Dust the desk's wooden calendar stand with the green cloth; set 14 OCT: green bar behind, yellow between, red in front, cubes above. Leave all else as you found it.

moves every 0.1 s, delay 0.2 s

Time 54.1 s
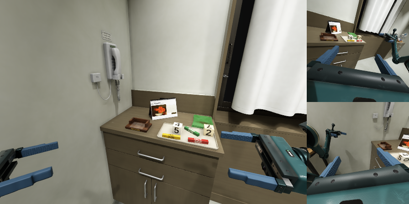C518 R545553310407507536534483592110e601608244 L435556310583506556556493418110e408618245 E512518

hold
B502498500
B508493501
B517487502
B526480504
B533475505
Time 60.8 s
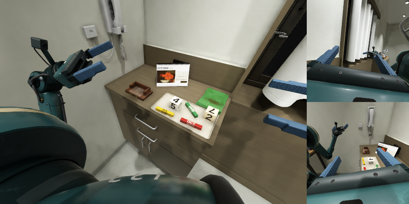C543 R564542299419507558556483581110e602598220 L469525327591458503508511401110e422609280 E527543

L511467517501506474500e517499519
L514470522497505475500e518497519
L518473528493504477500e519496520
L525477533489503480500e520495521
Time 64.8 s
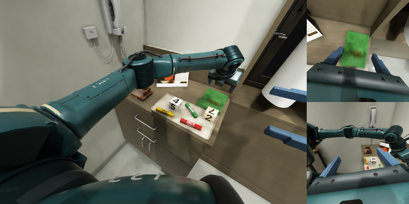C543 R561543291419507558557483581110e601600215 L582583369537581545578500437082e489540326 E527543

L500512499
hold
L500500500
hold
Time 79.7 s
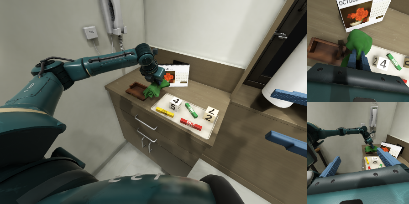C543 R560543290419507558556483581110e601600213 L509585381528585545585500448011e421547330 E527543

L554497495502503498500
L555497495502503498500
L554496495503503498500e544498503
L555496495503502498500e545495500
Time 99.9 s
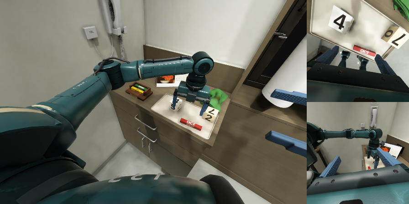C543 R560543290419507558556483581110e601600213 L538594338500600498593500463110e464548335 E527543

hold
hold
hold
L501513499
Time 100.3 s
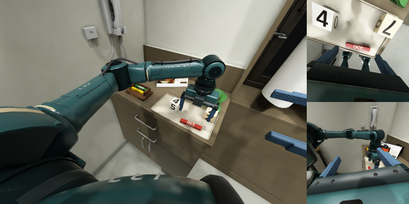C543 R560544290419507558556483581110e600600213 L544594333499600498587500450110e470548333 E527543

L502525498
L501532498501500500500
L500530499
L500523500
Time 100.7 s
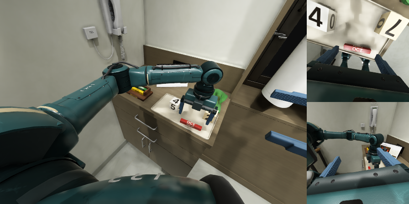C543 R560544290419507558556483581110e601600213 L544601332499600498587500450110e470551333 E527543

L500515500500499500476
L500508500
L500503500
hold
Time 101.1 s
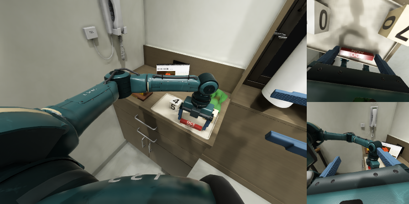C543 R560544290419507558556483581110e601600213 L544610332499600499587500451102e470556332 E527543

hold
hold
L500489500
L499477501501500499500
L492468507504501497500
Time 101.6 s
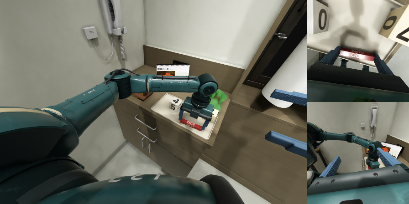C543 R560544290419507558556483581110e601600213 L544610332499600499587500451099e470556332 E527543

L482469514509501494500
L471480524515501490500
L462494529519501487500
L458502532521501486500
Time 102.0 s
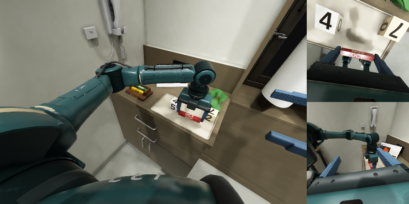C543 R560544290419506558556483581110e600600213 L539597336506599508587499450099e464551334 E527543

L458502532521502486500
L459501531521502486500
L458500531521501486500
L458500531522501486500
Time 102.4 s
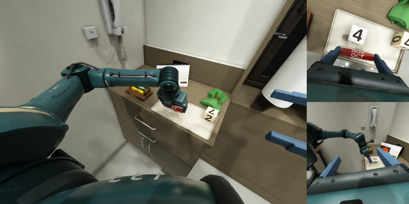C543 R560544290419506558556483581110e601600213 L522597350525589537585498448099e437552334 E527543

L458499530522501485500
L458498530522502485500
L458498530522502486500
L460498528521501486500
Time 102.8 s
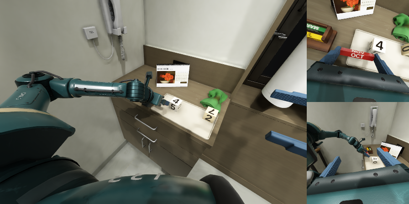C543 R560544290419507558556483581110e601600213 L504597363542566562584497446099e409553323 E527543

L463497525519501487500
L466497523517501489500
L469498521516501490500e486502482
L471498519515501490500
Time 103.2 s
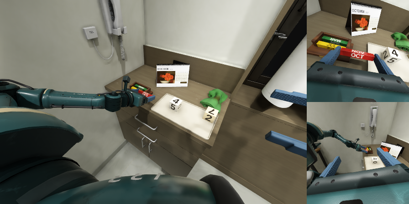C543 R560544290419507558556483581110e601600213 L487596374553537576582498443099e393552309 E527543

L472501518515501490500
L473505520515501490500
L481512517512501492500
L493517511
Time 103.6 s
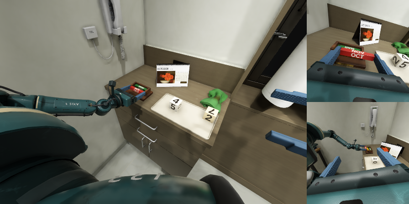C543 R560543290419507558556483581110e601600213 L474596383558512581581499442099e388552303 E527543

L501516505502501498500
L502509502
L501502501500500500500
hold
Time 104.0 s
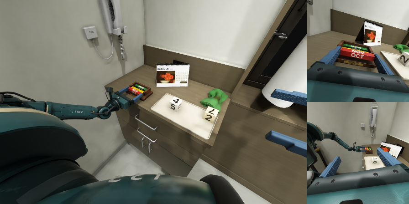C543 R560543290419507558556483581110e601600213 L471602387559502581581499441099e390558304 E527543

hold
L499503504499496501500
L498506508498493502500
L500505509
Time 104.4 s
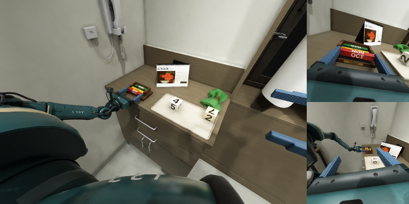C543 R560543290419507558556483581110e601600213 L471603387559502581581500441099e391559304 E527543

L502502507
L503501503
L503500500
L503500500500503500500
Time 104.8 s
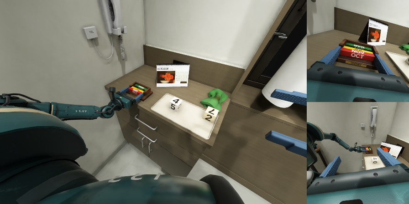C543 R560543290419507558556483581110e601600213 L472604390554504584584500446099e392561305 E527543

L502501502500506500500
L501502503
L501503503
hold
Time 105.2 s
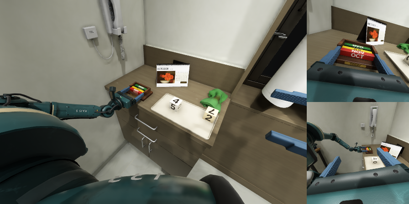C543 R560543290419507558556483581110e601600213 L472604391558504581581500442099e393561305 E527543

hold
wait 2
L500501500500500500511
hold
hold
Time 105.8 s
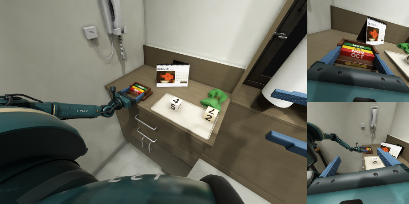C543 R560543290419507558556483581110e601600213 L473605391558504581581500442099e393562306 E527543

hold
L500500499
L496500495
L493501490499499500464
L494500492
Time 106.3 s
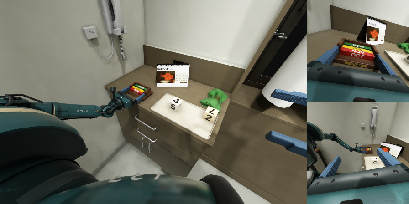C543 R560543290419507558556483581110e601600213 L473605391558504581581500442110e393562306 E527543

L498500497500500500500
hold
hold
hold
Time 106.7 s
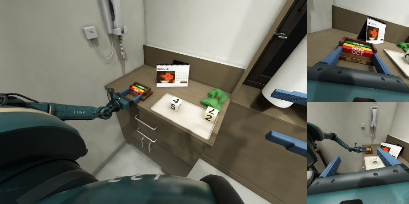C543 R560543290419507558556483581110e601600213 L471605388557505582582500442091e392560304 E527543

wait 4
L501500501
L503500504
L505500507
L505500507
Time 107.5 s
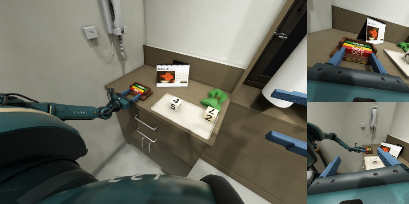C543 R560543290419507558556483581110e601600213 L471605388558505582582500442074e392560304 E527543

L504500506
L502500504
L502500503
hold
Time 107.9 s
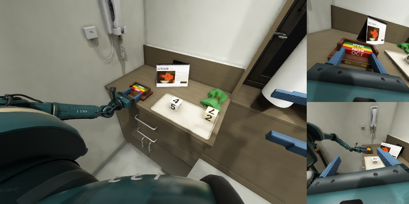C543 R560543290419507558556483581110e601600213 L473605391558504582582500442074e393562306 E527543

hold
L496491495
L493480488499500501503
L497470485496500503500
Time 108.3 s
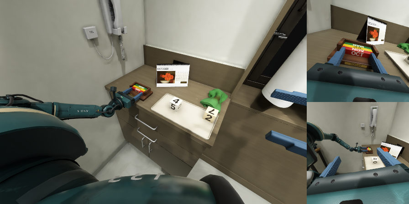C543 R560543290419507558556483581110e601600213 L473605392558504581581500442074e394562306 E527543

L506467486492500506500
L515478489490500508500
L520493491488501509500
L521502493488501509500
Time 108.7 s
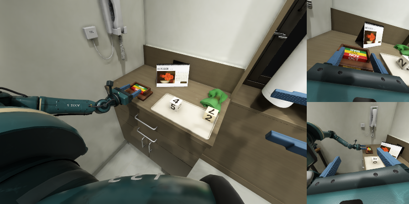C543 R560543290419507558556483581110e601600213 L472594386557512581582500442077e388552303 E527543

L522502492488501510500
L523504491487500511500
L524504491486500511500
L527504490484501512500
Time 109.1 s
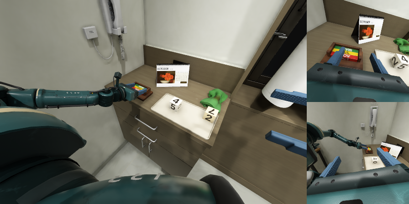C543 R560543290419507558556483581110e601600213 L481593383555532577581500441077e390550305 E527543

L531504488481501514500e528498529
L534504485479501516500e537497534
L535504484479501517500e544497535
L535504483478501517500
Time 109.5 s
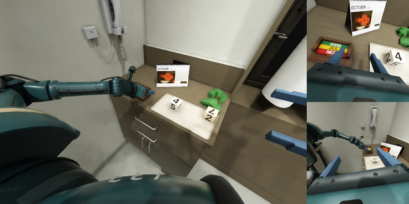C543 R560543290419507558556483581110e601600213 L493594379548558566581500441077e398551315 E527543

L535502483478500517500
L535501483479500517500
L535500483479500516500
L534500484479500516500
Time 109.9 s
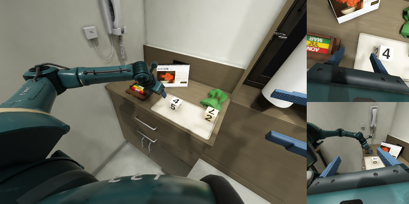C543 R560543290419507558556483581110e601600213 L508596372532585543580501440077e418549329 E527543

L534499484479500516500
L531499485481500515500e564487505
L524499488486500512500
L515498493491500507500
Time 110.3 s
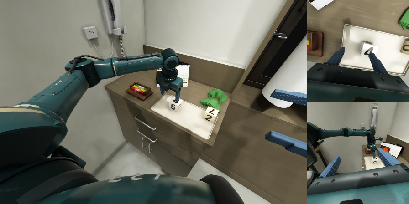C543 R560543290419507558556483581110e601600213 L523595364510599513579500439077e446547336 E527543

hold
hold
L500501500500500500500
hold
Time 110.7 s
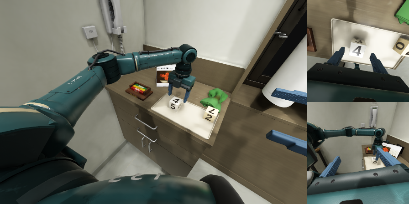C543 R560543290419507558556483581110e601600213 L530594361499600498579500439077e461543336 E527543

hold
L499511501
L499521501501499500500
L499527501
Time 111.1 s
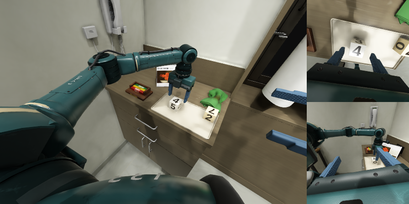C543 R560543290419507558556483581110e601600213 L530594361499600498579500438077e461543336 E527543

L500526500
L500521500
L500515500500500500460
L500507500500500500460
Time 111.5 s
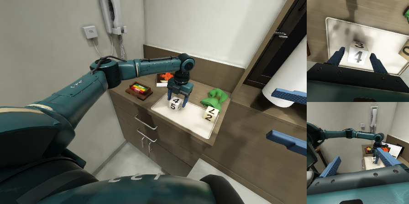C543 R560543290419507558556483581110e601600213 L530604361499600499579500439077e461548335 E527543

L499503500500500500460
L500500500500500500468
L500500500
hold
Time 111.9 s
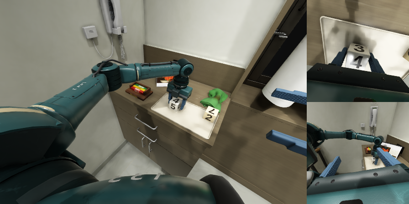C543 R560543290419507558556483581110e601600213 L530608361498600499579500439063e461550335 E527543

hold
hold
L500488500
L499476501501500499500
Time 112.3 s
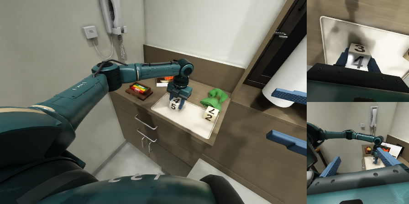C543 R560543290419507558556483581110e601600213 L530608361498600499579500439049e461550335 E527543

L494466505505500496500
L487466509509500493500e472483504
L480477515514500489500e456487502
L475490518518499486500e443498497
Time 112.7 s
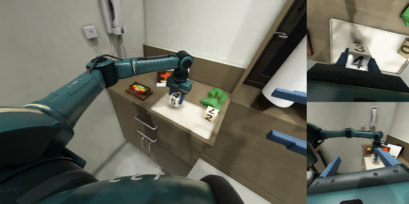C543 R560543290419507558556483581110e601600213 L528598362502600504579500439049e458547336 E527543

L472497519520499484500e439507492
L471496519521500484500e442505488
L472497519521500484500
L472495518520500484500
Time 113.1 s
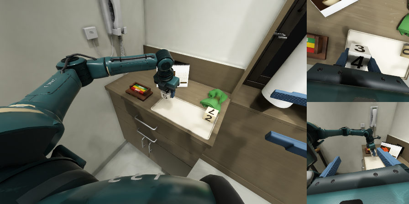C543 R560544290419507558556483581110e601600212 L517594370522593530580501440049e437545335 E527543

L471494518520500484500
L471494518521500484500
L471494518521499484500
L471493518521499484500
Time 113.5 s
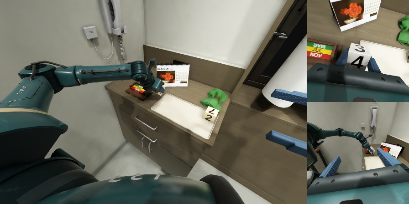C543 R560543290419507558556483581110e601600213 L505592378540573556581501441049e414548327 E527543

L471492517520500485500
L472493516519500485500
L475493514518499486500
L478494512516499488500e487514482
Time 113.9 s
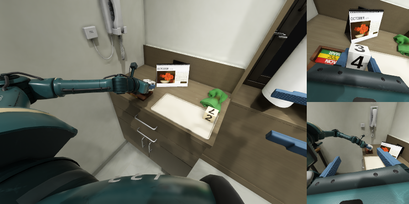C543 R560543290419507558556483581110e601600213 L494589385551547572581500442049e398550315 E527543

L479494511515500489500e491519483
L481499512515500489500e495524485
L484504513514500490500e501532487
L492511512510499493500
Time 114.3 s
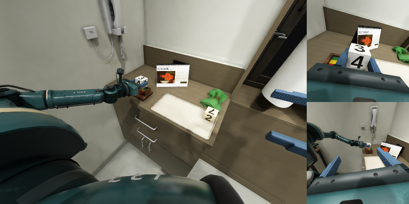C543 R560544290419507558556483581110e601600213 L483587390557516581582500442049e392556307 E527543

L500517509
L505513506
hold
L500501500
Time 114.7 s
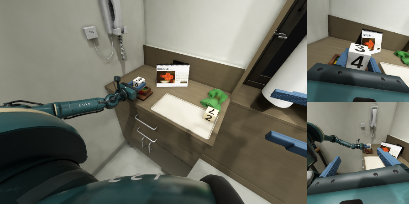C543 R560543290419507558556483581110e601600213 L481592395557502582582500443049e394568303 E527543

hold
hold
L502502501
L504506501499501501500
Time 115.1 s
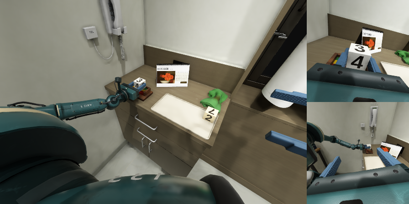C543 R560543290419507558556483581110e601600213 L481593395557502582582500443049e395570304 E527543

L505508501
L504508501499500502500
L505506501
L506504501499500501500
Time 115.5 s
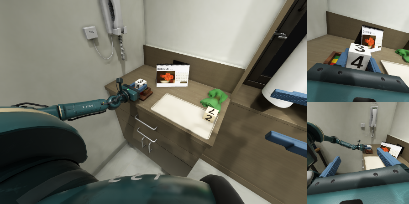C543 R560543290419507558556483581110e601600213 L482595396558503581582500442049e396571304 E527543

L505503500
L502504500
hold
L499502501
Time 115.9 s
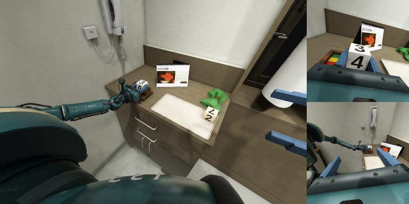C543 R560543290419507558556483581110e601600213 L484597396558505581582501442049e398572305 E527543

hold
hold
L500501500500500500515
L500500499
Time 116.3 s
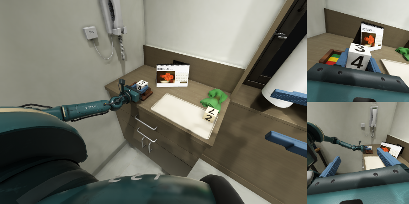C543 R560543290419507558556483581110e601600213 L484598396558505581581500442049e398573305 E527543

L497497495
L492493489
L484488480
L482485473499500500512
